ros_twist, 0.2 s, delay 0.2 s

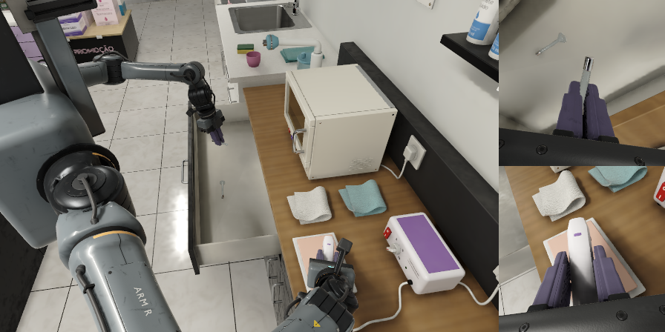R 439 -423 980, 62 54 -57, 66 -75 0, 29. L 531 224 906, 16 -19 -97, 97 24 11, 8. Base. Camera 46 -665 1700, 42 60 -68, 80 -60 -4

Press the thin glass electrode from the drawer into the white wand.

right_twist: {linear: {x: 0.000, y: 0.000, z: 0.000}, angular: {x: 0.00, y: 0.00, z: 0.00}}
right_gripper: {position: 0.000}
left_twist: {linear: {x: -0.024, y: -0.178, z: 0.030}, angular: {x: -0.32, y: 0.02, z: 0.65}}
left_gripper: {position: 0.000}
cmd_vel: {linear: {x: 0.000, y: 0.000}, angular: {z: 0.00}}
